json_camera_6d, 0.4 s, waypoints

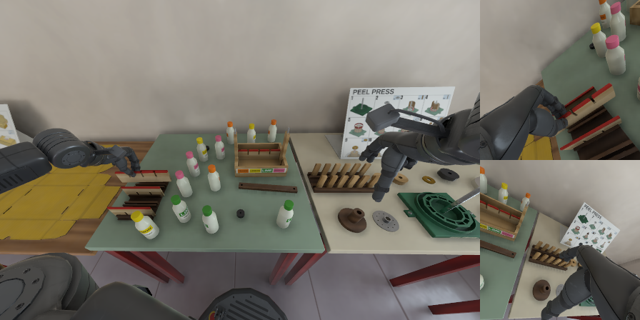R 294 32 355, 2 72 69, 35 -65 67, 96, tips 15 -12 123, 24 105 124, 6 106 125, -10 40 66, -21 39 59. L -380 43 571, 2 72 69, -1 69 -72, 0, tips 15 -39 125, 24 -54 126, 7 -54 126, -10 -41 59, -21 -41 53. Base. Camera 515, -2 -72 -69
{"right": {"position": [0.294, 0.032, 0.355], "rotation": [-0.936, -0.229, 0.267, 0.351, -0.653, 0.671], "gripper": 0.096, "thumb": [0.015, -0.012, 0.123], "index": [0.024, 0.105, 0.124], "middle": [0.006, 0.106, 0.125], "ring": [-0.010, 0.040, 0.066], "little": [-0.021, 0.039, 0.059]}, "left": {"position": [-0.380, 0.043, 0.571], "rotation": [1.000, -0.003, -0.019, -0.012, 0.691, -0.723], "gripper": 0.000, "thumb": [0.015, -0.039, 0.125], "index": [0.024, -0.054, 0.126], "middle": [0.007, -0.054, 0.126], "ring": [-0.010, -0.041, 0.059], "little": [-0.021, -0.041, 0.053]}, "base": [0.000, 0.000, 0.000]}

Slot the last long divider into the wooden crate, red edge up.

{"right": {"position": [0.293, 0.032, 0.356], "rotation": [-0.936, -0.229, 0.267, 0.351, -0.652, 0.672], "gripper": 0.096, "thumb": [0.015, -0.012, 0.123], "index": [0.023, 0.106, 0.124], "middle": [0.006, 0.106, 0.125], "ring": [-0.010, 0.041, 0.066], "little": [-0.021, 0.039, 0.059]}, "left": {"position": [-0.378, 0.042, 0.573], "rotation": [1.000, -0.003, -0.031, -0.020, 0.691, -0.723], "gripper": 0.000, "thumb": [0.016, -0.048, 0.122], "index": [0.023, -0.050, 0.124], "middle": [0.006, -0.049, 0.124], "ring": [-0.010, -0.041, 0.058], "little": [-0.021, -0.042, 0.052]}, "base": [0.000, 0.000, 0.000]}
